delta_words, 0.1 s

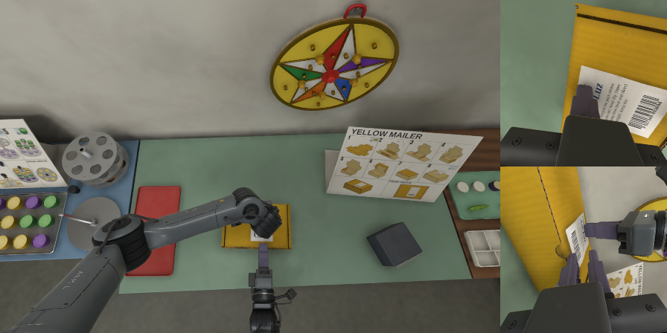R 42 839 36, 2 21 98, 1 -98 21, 16. L 41 848 161, 0 95 31, -2 31 -95, 0. Base. Head 0 69. Camera 937, 0 93 36, 100 0 0

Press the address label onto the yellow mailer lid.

R right 21 up 10 near 31 tipnear 3 open 9 L down 5 near 1 tipaway 0 open 1 B500500500 E501500
